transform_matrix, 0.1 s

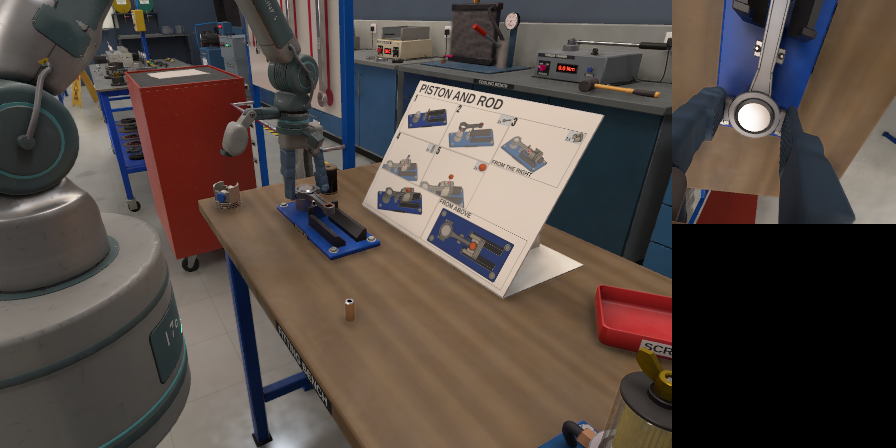R 379 340 54, -8 -3 -100, -94 -32 8, 61. Camera 336 -566 417, 13 89 -44, 99 -16 -3
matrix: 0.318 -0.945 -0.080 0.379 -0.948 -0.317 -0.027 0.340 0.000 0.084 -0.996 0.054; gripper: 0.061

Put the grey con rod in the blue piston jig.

matrix: 0.317 -0.945 -0.078 0.379 -0.948 -0.316 -0.031 0.339 0.004 0.084 -0.996 0.053; gripper: 0.075
